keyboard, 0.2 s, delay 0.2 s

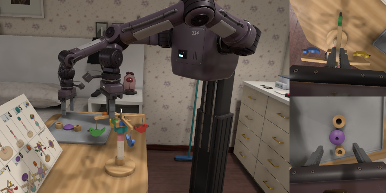R -398 408 1194, 0 100 0, -19 0 -98, 74. L -114 285 812, 0 100 0, -47 0 88, 9. Base. Camera 520, 1 25 97, 100 -4 0

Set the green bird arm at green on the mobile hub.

L> f5 s1 x9
